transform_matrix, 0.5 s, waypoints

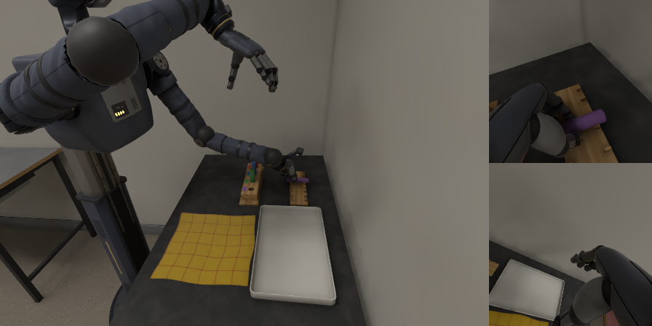R 506 54 524, 0 0 -100, 100 0 0, 96, tips 15 -12 123, 21 106 124, 4 106 125, -13 107 122, -28 104 102. L 588 379 27, 42 8 -91, 19 -98 0, 8, tips 15 -30 124, 15 -61 126, 7 -44 67, -10 -40 59, -21 -40 54. Camera 714 -588 685, -31 81 -50, 95 32 -7
right matrix: 0.000 1.000 -0.001 0.506 1.000 0.000 -0.001 0.054 -0.001 -0.001 -1.000 0.524; gripper: 0.096; thumb: 0.015 -0.012 0.123; index: 0.021 0.106 0.124; middle: 0.004 0.106 0.125; ring: -0.013 0.107 0.122; little: -0.028 0.104 0.102
left matrix: 0.890 0.187 0.416 0.588 0.170 -0.982 0.077 0.379 0.423 0.002 -0.906 0.027; gripper: 0.008; thumb: 0.015 -0.030 0.124; index: 0.015 -0.061 0.126; middle: 0.007 -0.044 0.067; ring: -0.010 -0.040 0.059; little: -0.021 -0.040 0.054

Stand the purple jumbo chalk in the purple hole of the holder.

right matrix: 0.000 1.000 0.000 0.506 1.000 0.000 0.000 0.054 0.000 0.000 -1.000 0.524
left matrix: 0.941 -0.078 0.328 0.559 -0.135 -0.979 0.153 0.356 0.310 -0.189 -0.932 0.066; gripper: 0.000; thumb: 0.016 -0.040 0.122; index: 0.017 -0.050 0.123; middle: 0.007 -0.045 0.063; ring: -0.010 -0.041 0.057; little: -0.021 -0.041 0.051
